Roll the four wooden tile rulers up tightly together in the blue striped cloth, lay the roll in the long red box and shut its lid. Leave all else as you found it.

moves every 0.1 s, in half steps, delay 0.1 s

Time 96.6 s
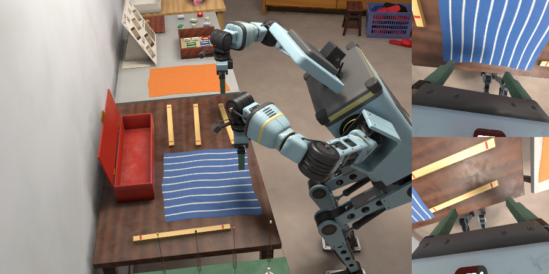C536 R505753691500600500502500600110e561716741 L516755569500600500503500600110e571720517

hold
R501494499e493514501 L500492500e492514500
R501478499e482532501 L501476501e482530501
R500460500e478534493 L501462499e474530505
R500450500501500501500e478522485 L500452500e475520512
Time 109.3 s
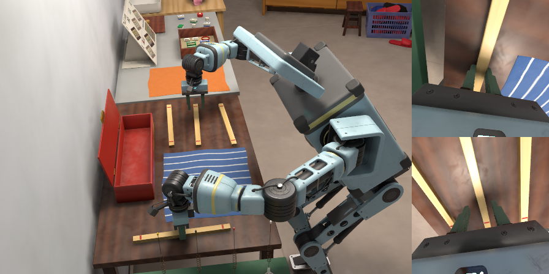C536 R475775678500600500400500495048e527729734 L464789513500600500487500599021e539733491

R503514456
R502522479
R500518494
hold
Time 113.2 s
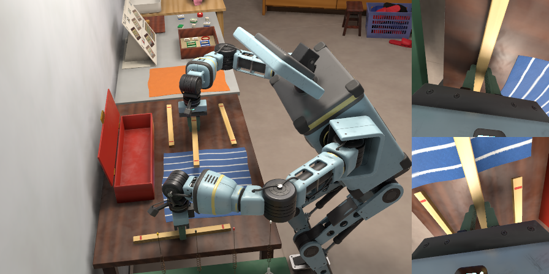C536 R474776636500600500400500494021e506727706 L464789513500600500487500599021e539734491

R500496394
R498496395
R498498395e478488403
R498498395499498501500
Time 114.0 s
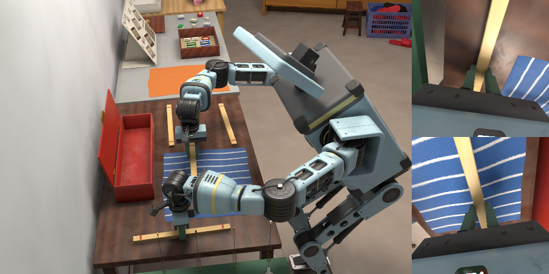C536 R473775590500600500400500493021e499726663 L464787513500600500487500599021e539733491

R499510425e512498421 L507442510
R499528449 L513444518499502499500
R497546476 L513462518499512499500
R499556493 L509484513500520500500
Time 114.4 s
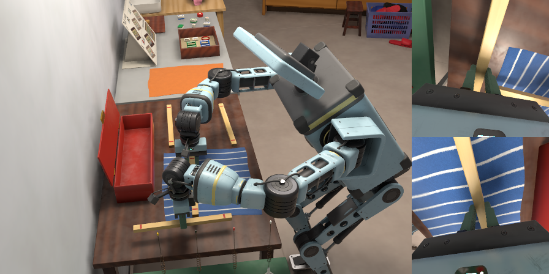C536 R473780578500600500400500493021e501728651 L467776516500600500491500600021e539728491

R500548500 L509496513501528499500
R500532500500500500510 L513496518501536499500
R500514500 L519496523500538500500
L523496528500538500500
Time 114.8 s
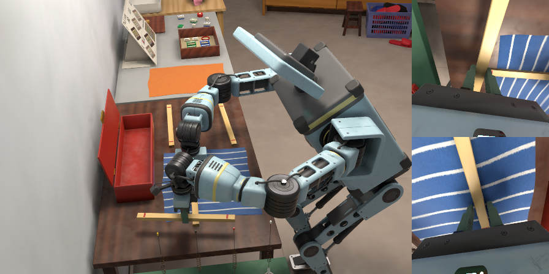C536 R473788578500600500400500493031e501732651 L469775519500600500516500599021e540729490

L524496532500538500500e507494493
R500496500 L523496533500538500500e504492496
R500478500 L521496535500540500500
R500458503 L521498538501540499500
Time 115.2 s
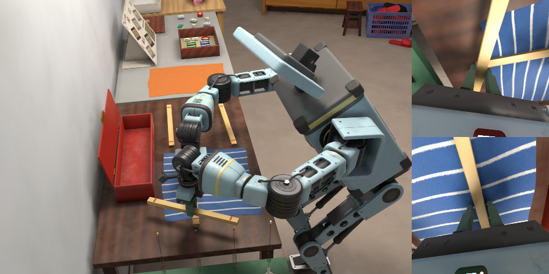C536 R473786578500600500400500493031e501731651 L474775527500600500544500590021e541728489

R506448516 L520498539501538499500
R514454536e493468539 L520498542501538499500
R523470563500498500500 L518498549500538500500
R532488588500496500517 L516498556500538500500
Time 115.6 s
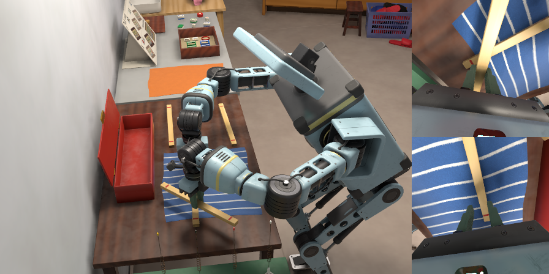C536 R476777586500600500400500493031e499726660 L479774536500600500568500574021e540728490

R537498599 L514498563500538500500e484492521
R540500602501498499500 L513498567500538500500
R541498604 L511498571500538500500
R541502606500498497500 L511502577501538499500
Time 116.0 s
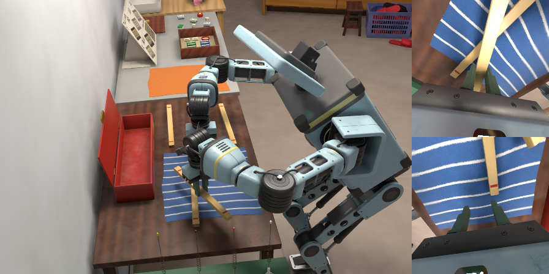C536 R484776607499600500400499491048e500725683 L482774550500600500586500551021e536727495

R541500606500496497500 L507498581500538500500
R541498606 L507498581500538500500
R543498605501498499500e540502602 L507498578500536500500e470496547
R541498604501498499500e547500601 L507500572500534500500e474492546
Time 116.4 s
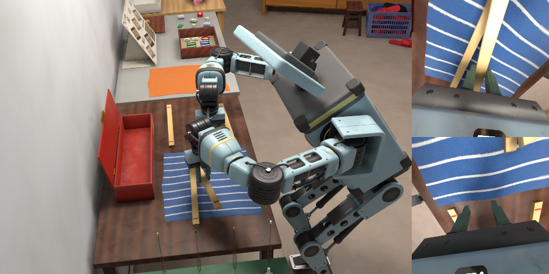C536 R493775630500600500401500489048e506726706 L483774567500600500597500525021e529727505

R540498605501496499500e556504598 L504500554500530500500
R538496603e564506596 L500500535503522500500
R541500604e574508595 L502512526503514500500
R540498602500498500500e584508591 L505524526500508500500
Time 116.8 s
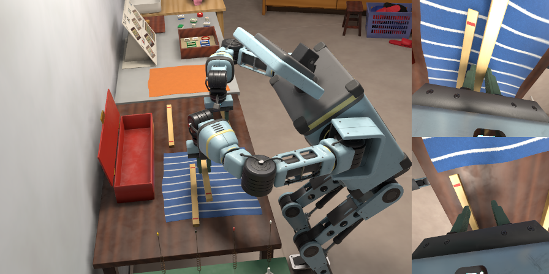C536 R502775652500600500401500487048e520728727 L484775576500600500600500508021e526727511

R535498593500496500500e585510580 L504544519
R531504578e573510558 L500558508
R519516550 L499552501
R509526524 L499536499500500500510
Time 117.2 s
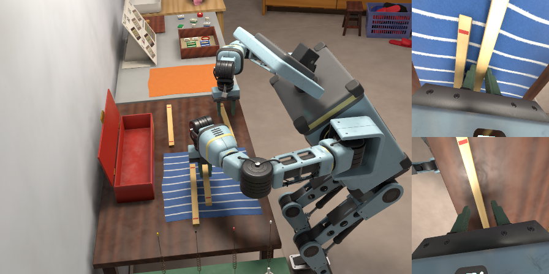C536 R508776669499600500401499486048e536730741 L484785579500600500600500506021e524732513

R502520509 L500516500
hold
hold
hold
hold
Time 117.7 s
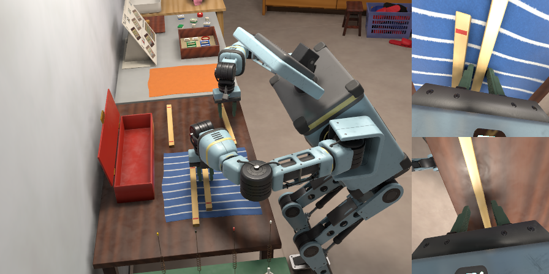C536 R508779670500600500401500486048e537731742 L484787579500600500600500506031e524734513

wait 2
R499512499 L500482500
R497524500 L499464499
R497532500 L496454493
R497534500 L492454483
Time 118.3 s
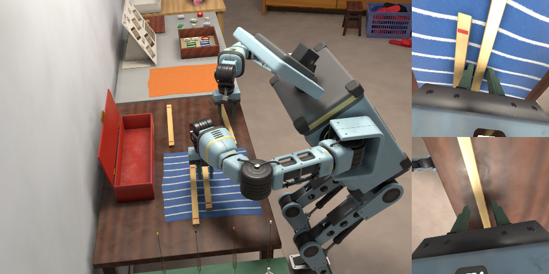C536 R508782670500600500401500486048e537732742 L484782579500600500600500506031e525731513

R499530499 L479470462
R500524500500498500460 L467488443
R500514500500498500460 L462506435e514498474
R500504500500500500460 L463514436500500500503
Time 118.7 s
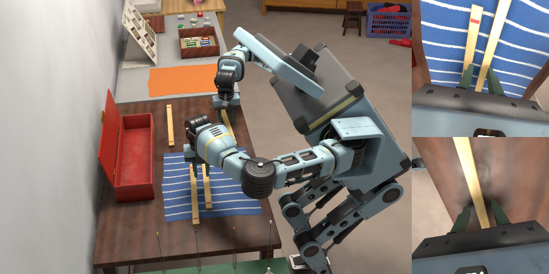C536 R508788670500600500401500485035e537734742 L479777570500600500600500506031e527729509

R500500500500502500472 L474528454
L486544473
R500500500500500500500 L493542490
L497532497
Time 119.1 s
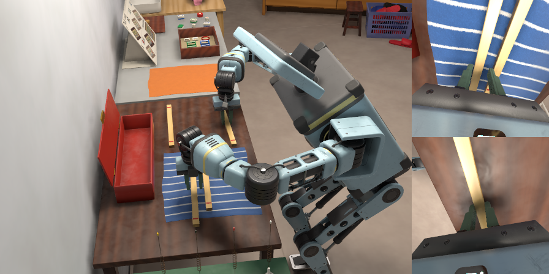C536 R508788670500600500401500485021e537734742 L474784561500600500600500506034e528733506

L500518500
hold
hold
L500498500500500500466
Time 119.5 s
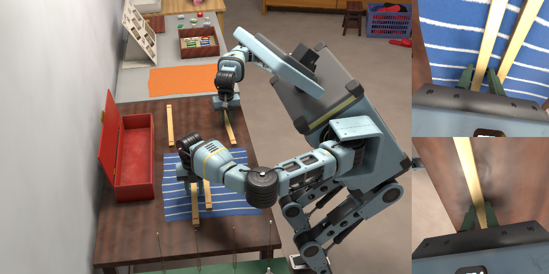C536 R508788670500600500401500485021e537734742 L474787561500600500600500506034e528734506

hold
hold
hold
hold
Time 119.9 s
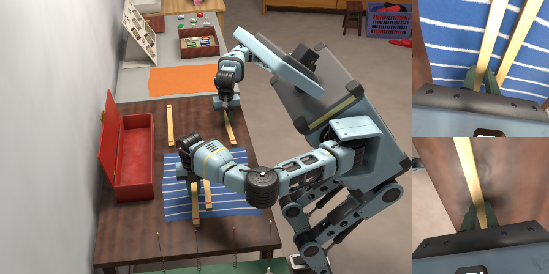C536 R508788670500600500401500485021e537734742 L474787561500600500600500506021e528734506

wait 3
L501482501
L501462504
L507448513
L515446525e497470508
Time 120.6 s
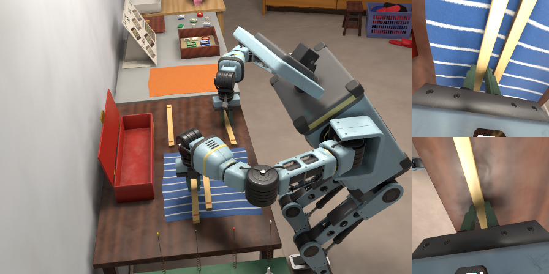C536 R508788670500600500401500485021e537734742 L474780562500600500600500506021e528731506

L529460549e492472518
L538476568
L538490568
R500496500 L530506554
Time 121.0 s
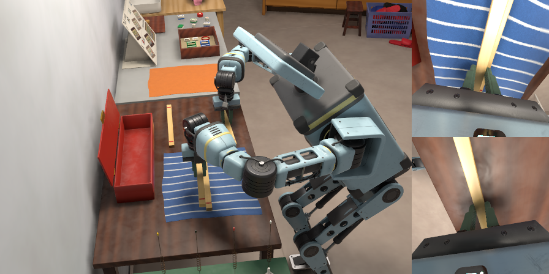C536 R508788670500600500401500485021e537734742 L482774574500600500600500506021e526727511

R500480500 L519526532
R497460497 L509542516
R494448484 L504540504
R489450467 L501528501500500500510
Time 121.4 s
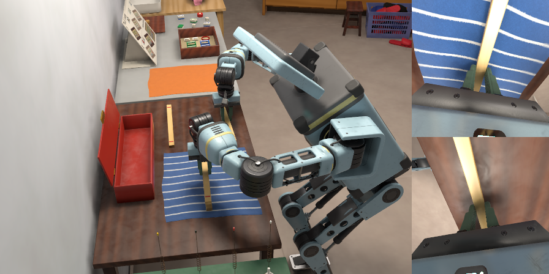C536 R507781669500600500401500485021e535732741 L484781579500600500600500506021e525731513

R480466443e441476454 L500514500
R469484420500502500500
R463494407500504500500
R464498402 L499496499
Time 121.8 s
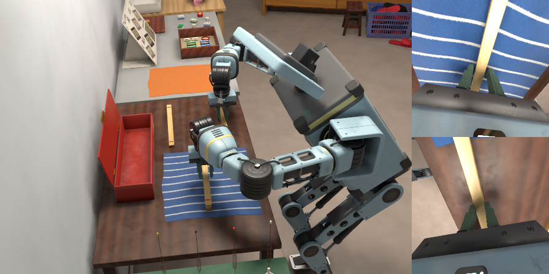C536 R501776653500600500401500487021e520728728 L484783579500600500600500506031e524732513

R464498402500502500500 L499480496e501484499
R464496402499502501500 L500464489e505476493
R463496401499502501500 L499462463e514478474
R461498402499502501500 L498472436
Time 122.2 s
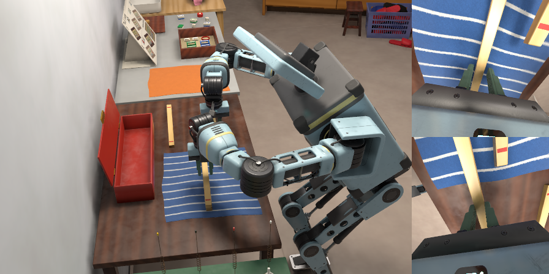C536 R493776632500600500401500488021e507727708 L484777576500600500600500506031e526728511

R463496401500504500500e463492404 L498480412
R464496402e470490403 L497486399500500500540
R463496401500502503500e477490401 L500488394500500500540
R461496402499502501500e484494403 L500490394500500500540
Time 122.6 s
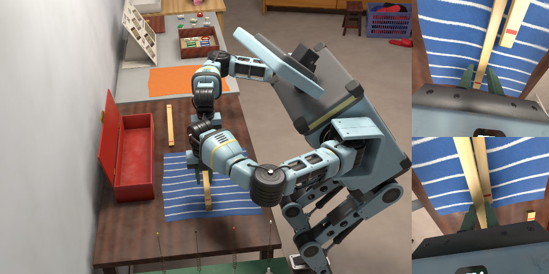C536 R485775610500600501400501490021e500725686 L484774555500600500600500506045e534728497

R461496402499502501500e490498398 L497488394500500500540
R463498404499502501500e497498399 L497490394500500500531
R464496405499502501500 L497488397
R465498412 L498490404
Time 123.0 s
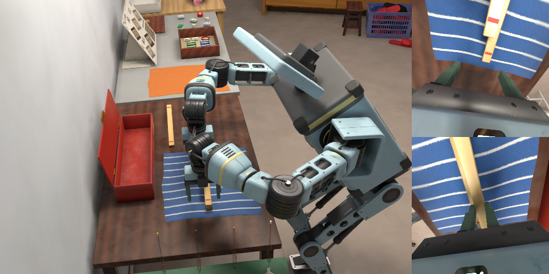C536 R478774589501600500400501492021e499725663 L483771532500600500600500506090e544728486

R472512431500502503500 L499492425
R479530454 L499496446
R488546478 L500498476
R495554494 L499498493
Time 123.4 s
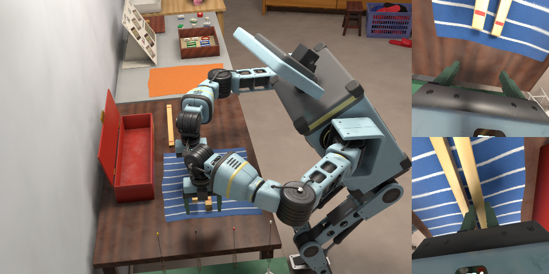C536 R473780578500600500400500493021e501728650 L483770520500600500600500506090e549728482

R500548500 Le499494501
R501532501500500500510e499510501
R500514500 L501500501
R500502500
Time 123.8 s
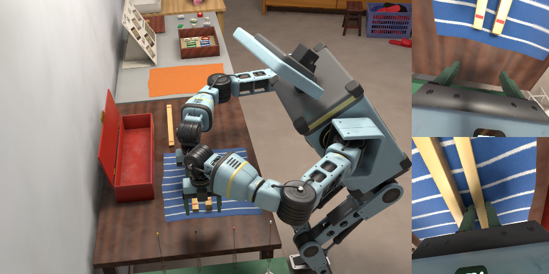C536 R473787578500600500400500493031e501731650 L483770520500600500600500506090e549727482

hold
hold
hold
R500496500
R500478500
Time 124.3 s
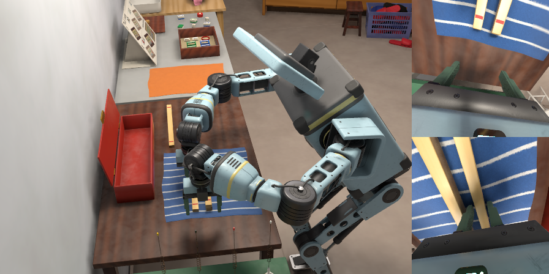C536 R473787578500600500400500493031e501731651 L483770520500600500600500506090e549728482

R497456503
R495448515
R490454536
R482472566
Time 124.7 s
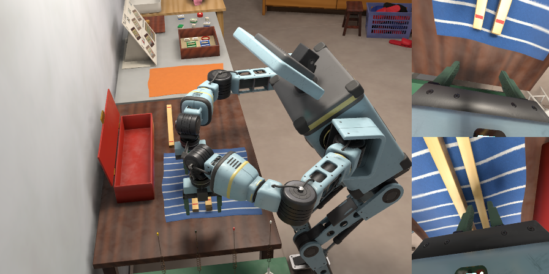C536 R472778582499600500400499493031e500727654 L483770520500600500600500506090e549728482

R474488590499500499517e488490582
R470498604
R469498608
R469500608501498499500
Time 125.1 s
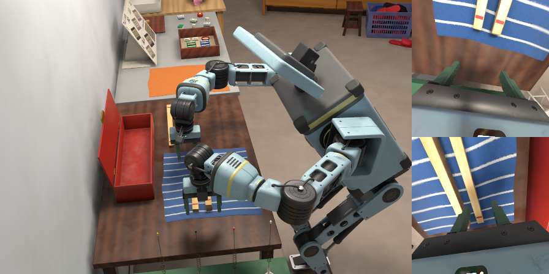C536 R466776603500600499400500493048e499726673 L483770520500600500600500506090e549727482

R469498608e508498585
R470498606
R467496606
R467496606
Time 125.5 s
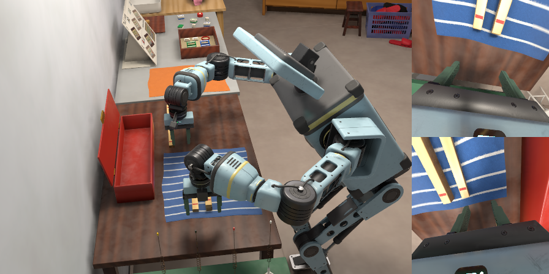C536 R459775626500600500400500492048e501727691 L483770520500600500600500506090e549727482

R469498608e521502570
R469498608500498500500e522496562
R469498608
R467496606
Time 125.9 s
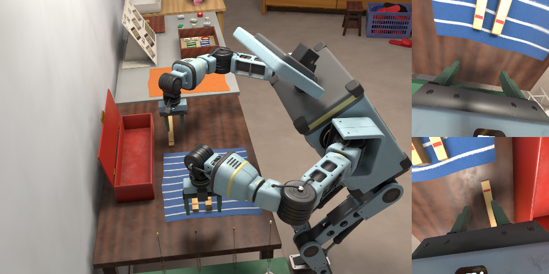C536 R452774649500600499400500491048e506727705 L483769520499600500600501506090e549726482

R472504605
R472498594
R476502580501498501500
R484514553
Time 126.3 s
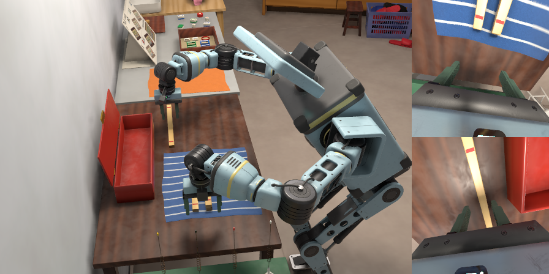C536 R446775669500600500400500490048e510728713 L483770520500600500600500506090e549727482

R493524525e502504509
R498520507
hold
hold
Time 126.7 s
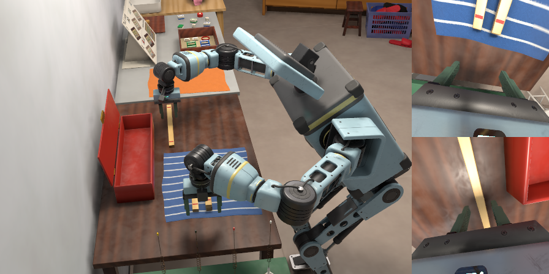C536 R445779673500600500400500490048e510729715 L483770520500600500600500506090e549727482

R500500500
R500502500
R500512500
R500524500
R500534500
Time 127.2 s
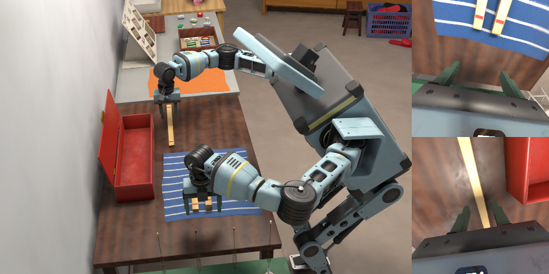C536 R445780673500600500400500490048e510730715 L483770520500600500600500506090e549727482

R500534500500498500500
R500530500
R499522501
R499514501
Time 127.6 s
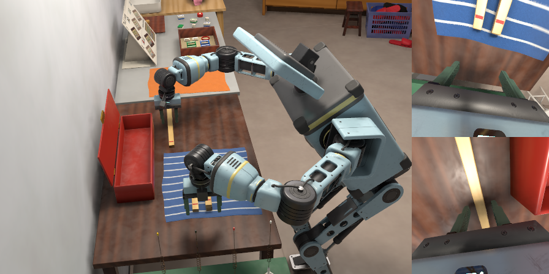C536 R445787673500600500401500489048e510733715 L483770520500600500600500506090e549727482

hold
hold
R501498499500500500460
R501498499500500500460
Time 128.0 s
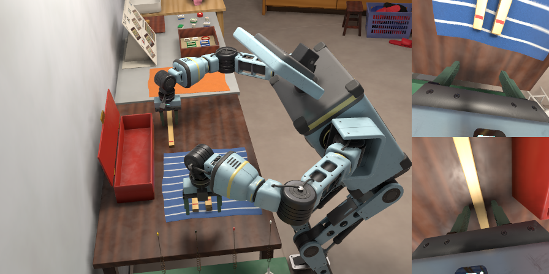C536 R445788673500600500401500489048e510734715 L483770520500600500600500506090e549727482

R500500500500500500460
hold
hold
hold
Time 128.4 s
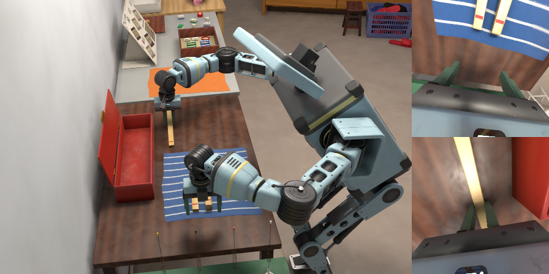C536 R445788673500600500401500489021e510734715 L483770520500600500600500506090e549727482

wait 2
R500478500
R500456497
R505444482e495472491
R512450459e495470486
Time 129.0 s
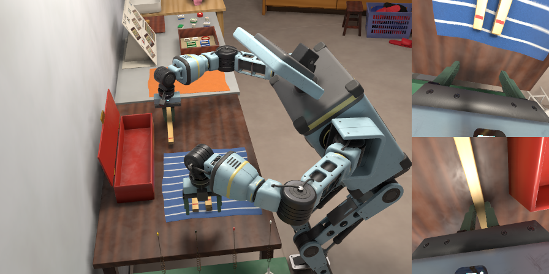C536 R446781671500600500401500489021e510730714 L483770520500600500600500506090e549728482

R520468433
R525486409500502500500
R531500398
R531496395
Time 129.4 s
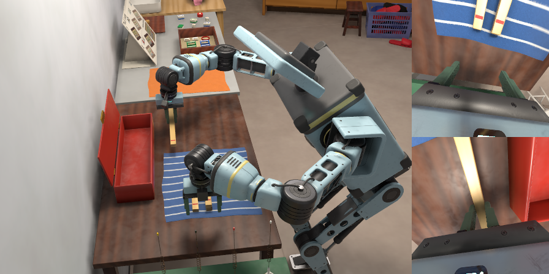C536 R451776654500600500400500490021e507728707 L483770520500600500600500506090e549727482

R533496394e477494445
R531496395499502499500e478490441
R530496394e479490433
R530494394e482492430
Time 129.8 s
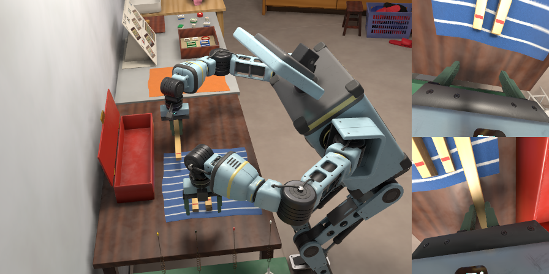C536 R458776631500600500400500491021e502727694 L483770520500600500600500506090e549727482

R531496395e484494427
R531498395500502500500
R530496394
R531498395
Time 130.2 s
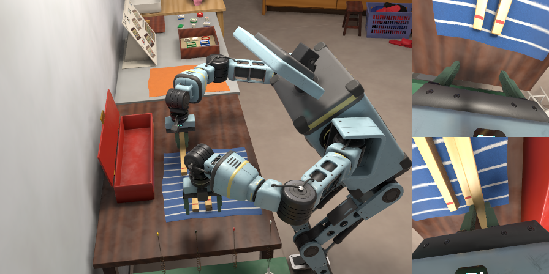C536 R464775608501600500400501492021e499726677 L483770520500600500600500506090e549727482

R531496395499502501500e499496411
R530498396e506494412
R528500406e510492417
R523506419
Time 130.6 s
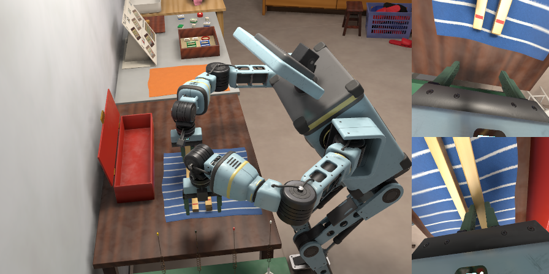C536 R471775586500600500400500493021e500725658 L483770520500600500600500506090e549727482

R515524445
R508542473
R503542492
R500532497500500500510
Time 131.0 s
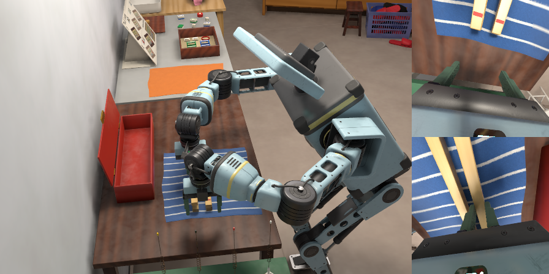C536 R473782578500600500400500493021e501729651 L483770520500600500600500506090e549727482

R500516500
hold
hold
hold
hold
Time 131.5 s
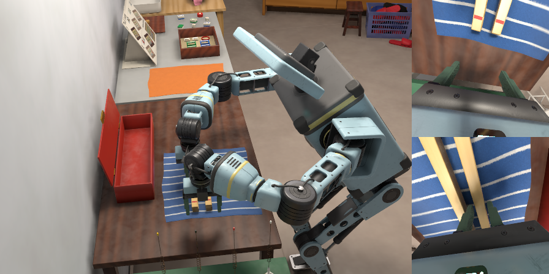C536 R473784578500600500400500493031e501730650 L483770520500600500600500506090e549727482

R501482501 L499504514500500500497
R501464507 L497510532
R503466527 L497514552
R505480550 L496518566
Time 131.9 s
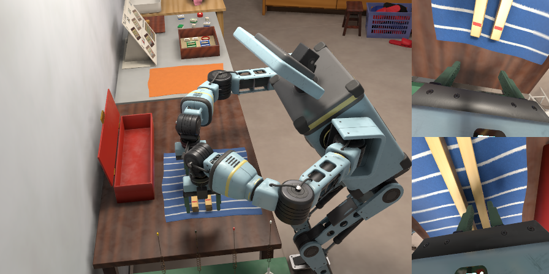C536 R474778580500600500400500493031e500727653 L482772526500600500600500506087e546728484

R507494578e488490584 L494522576
R509500598500500500540 L493524580
R510502602500500500540 L494524571
R512508592500500500540 L496528558e472504531
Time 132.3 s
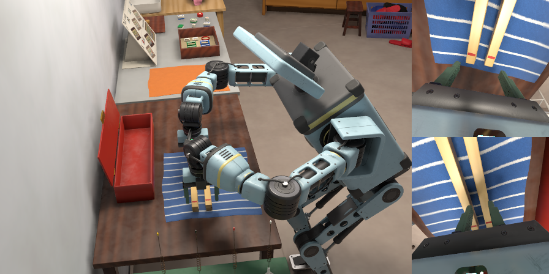C536 R475778600499600500400499493049e499727674 L481777542500600500600500506087e539730491

R509522565501500499539 L497536535
R504536540 L499542517
R502544517 L501542504
R501542504 L500532500
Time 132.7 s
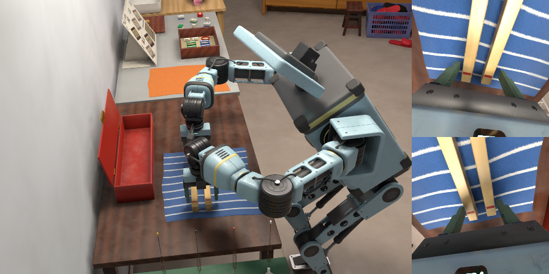C536 R477783609500600500400500493082e499730684 L481785548500600500600500506087e537733494

R499534501 L499518499
L500506500
L500500500
R500498500500500500460 L500500500500500500460
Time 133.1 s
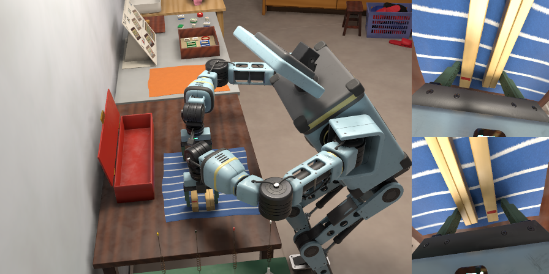C536 R477788610500600500400500493088e499732684 L481787548500600500600500506087e537734494

R500500500500500500460 L500500500500500500460
R500500500500500500460 L500500500500500500464
hold
hold
